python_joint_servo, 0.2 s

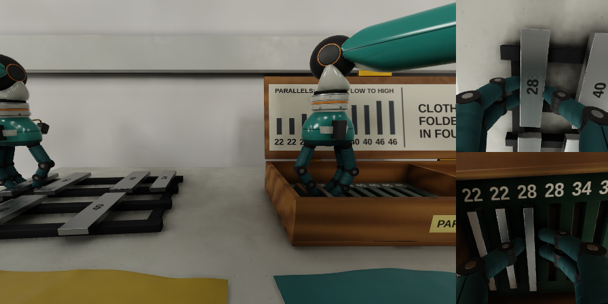R joints 95 55 -72 87 90 -88 142, 542 -184 36, -3 -2 -100, 0 -100 2, 15, tips 0 -16 145, 12 16 146, -12 16 146. L joints 92 66 -79 50 -81 81 -82, 606 458 25, 1 0 -100, 7 -100 0, 22, tips 0 20 145, 12 -19 146, -12 -19 146. Torso joints 441. Base. Head 0 12. Camera 198 0 183, 98 0 -21, 0 -100 0
right.servo_j([1.649, 0.968, -1.264, 1.524, 1.571, -1.531, 2.481])
right.gripper.move(0.015)
right.move_thumb(0.000, -0.016, 0.145)
right.move_index(0.012, 0.016, 0.146)
right.move_middle(-0.012, 0.016, 0.146)
left.servo_j([1.600, 1.156, -1.377, 0.876, -1.414, 1.416, -1.433])
left.gripper.move(0.022)
left.move_thumb(0.000, 0.020, 0.145)
left.move_index(0.012, -0.019, 0.146)
left.move_middle(-0.012, -0.019, 0.146)
torso.move(0.441)
base.move(0.000, 0.000, 0.000)
head.move(-0.001, 0.211)

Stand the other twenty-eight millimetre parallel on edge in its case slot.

right.gripper.move(0.016)
right.move_thumb(0.000, -0.018, 0.145)
left.servo_j([1.601, 1.157, -1.377, 0.878, -1.413, 1.417, -1.433])
left.gripper.move(0.007)
left.move_thumb(0.000, -0.002, 0.135)
left.move_index(0.012, -0.003, 0.139)
left.move_middle(-0.012, -0.002, 0.139)
head.move(0.002, 0.212)
